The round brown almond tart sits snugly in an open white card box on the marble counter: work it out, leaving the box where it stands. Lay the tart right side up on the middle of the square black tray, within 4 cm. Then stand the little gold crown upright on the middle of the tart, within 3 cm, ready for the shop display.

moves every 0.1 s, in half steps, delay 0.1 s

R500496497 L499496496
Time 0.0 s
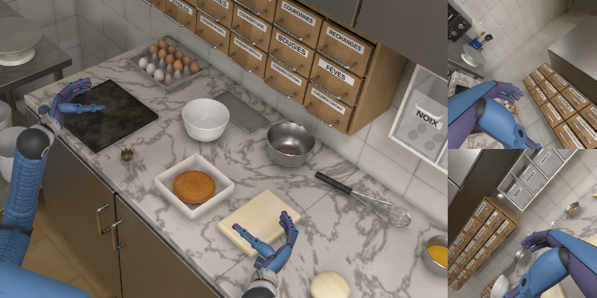C544 R548779471463496593593509537116t515473639i523611642m506611642r489611637e580874345 L428764571588489547546494412116t515527639i523389642m506389642r489389637e359886532

hold
Lr500512501
R499498496 Lr499550491
Li501500500r500572464
Lr502558437
Lr502526447
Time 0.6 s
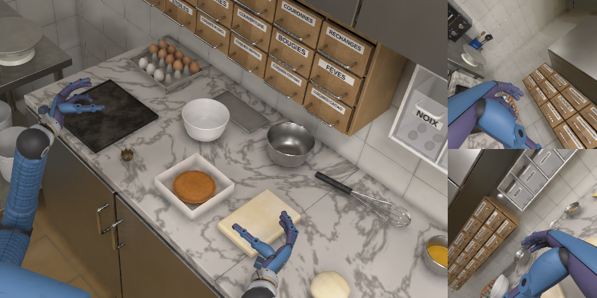C544 R548779471463497593593509537116t515473639i523611642m506611642r489611637e580874345 L428764571588489547546494412116t515527639i524389642m506389642r490456612e359886532

hold
Lr501500493
hold
hold
L497494500503498500500
L494492505505496504500
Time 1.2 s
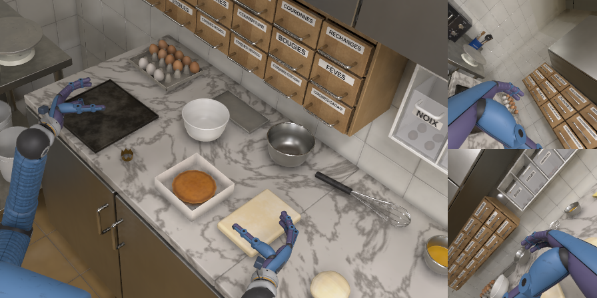C544 R548779471463497593593509537116t515473639i523611642m506611642r489611637e580874345 L428764571588489547546494412116t515527639i524389642m506389642r492469571e359886532

L487488510509496505500
L483486513512494506500e471500495
L479484519515492509500e461496492
L476480521519490511500e457494493
L472474522523488513500e453492491
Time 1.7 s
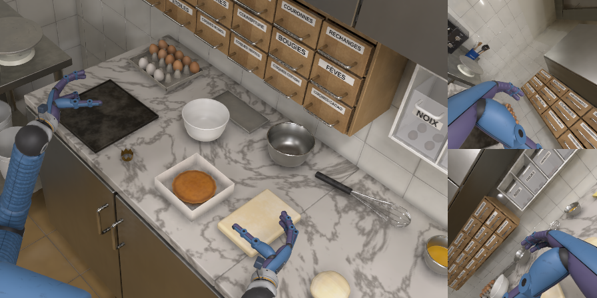C544 R548779471463497593593509537116t515473639i523611642m506611642r489611637e580874345 L423762576586489551552506415116t515527639i524389642m506389642r492469571e352885532

L468474524525486516500e447490490
L465466527528484519500e439484489
L465466527533482523500e437482488
L466460524535480526500e435478487
L469458522538480529500e432470487
